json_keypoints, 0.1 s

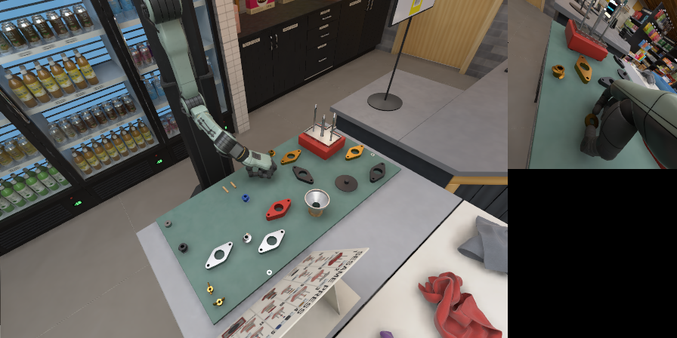R 421 215 851, 1 1 -100, 23 97 1, 15, tips 22 31 128, 23 78 130, 8 53 87, -14 49 78. Base. Camera 1157 55 1685, -68 12 -72, 27 96 -10
{"arm": {"points": [420.5, 214.1, 971.4, 417.1, 198.5, 851.2, 425.2, 232.4, 851.7], "thumb": [22.4, 31.2, 128.2], "index": [23.4, 77.7, 129.6], "middle": [7.9, 52.6, 87.3], "ring": [-13.5, 48.7, 77.6]}, "base": [0.0, 0.0, 0.000]}

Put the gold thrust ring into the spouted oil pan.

{"arm": {"points": [420.5, 214.2, 971.2, 418.8, 205.9, 851.1, 423.5, 225.3, 851.4], "thumb": [22.3, 34.5, 127.3], "index": [23.4, 74.5, 128.8], "middle": [7.9, 52.6, 83.3], "ring": [-13.5, 48.7, 73.6]}, "base": [0.1, 0.0, 0.000]}
